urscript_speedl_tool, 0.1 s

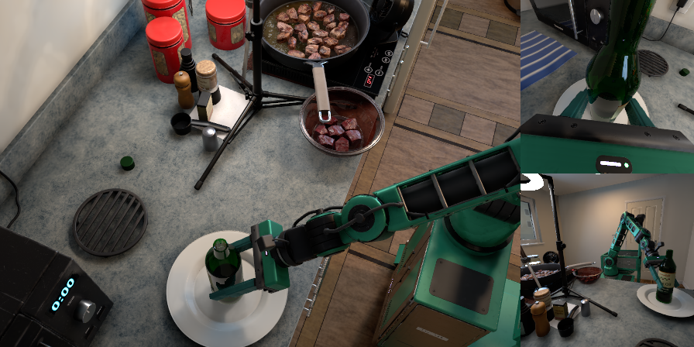R -94 983 337, -78 62 -8, -10 0 100, 71. Camera 1992, 0 86 51, 100 0 0

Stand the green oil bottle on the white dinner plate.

speedl(in_tool([-0.011, -0.005, 0.003, 0.00, 0.00, 0.00]), a=5)
rq_move(134)
